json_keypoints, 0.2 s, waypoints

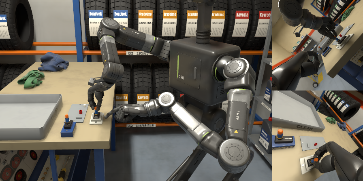R 455 -192 71, 0 0 -100, 29 -96 0, 8, tips 15 35 125, 24 58 126, 6 58 125, -10 43 56, -22 42 51. L 440 1 62, 55 -17 -82, -62 58 -53, 0, tips 32 -78 95, 29 -110 122, 5 -40 64, -10 -38 59, -22 -37 55. Base. Camera 857 812 580, -49 -79 -37, -85 52 1
{"right": {"points": [454.5, -191.5, 191.5, 450.8, -178.4, 71.4, 459.1, -205.4, 71.5], "thumb": [14.7, 35.0, 124.5], "index": [24.1, 58.3, 125.6], "middle": [6.3, 58.1, 125.0], "ring": [-9.9, 43.1, 55.9], "little": [-21.9, 42.2, 50.7]}, "left": {"points": [373.7, 21.1, 160.0, 433.5, 6.8, 56.4, 445.8, -4.8, 67.1], "thumb": [32.4, -77.7, 94.5], "index": [28.9, -110.0, 121.6], "middle": [5.4, -39.8, 64.2], "ring": [-9.9, -37.6, 58.6], "little": [-22.1, -37.2, 54.8]}, "base": [0.0, 0.0, 0.000]}

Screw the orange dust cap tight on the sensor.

{"right": {"points": [454.5, -191.4, 191.4, 441.5, -178.6, 71.4, 468.2, -204.4, 71.5], "thumb": [14.7, 30.0, 124.5], "index": [24.1, 63.3, 125.6], "middle": [6.3, 63.1, 125.0], "ring": [-9.9, 42.1, 57.9], "little": [-21.9, 41.2, 51.7]}, "left": {"points": [373.9, 20.9, 159.8, 433.6, 6.8, 56.2, 446.0, -4.8, 66.8], "thumb": [32.4, -77.7, 94.4], "middle": [5.4, -39.8, 64.1], "ring": [-10.0, -38.1, 58.4], "little": [-22.0, -37.2, 54.7]}, "base": [-0.1, 0.0, 0.000]}
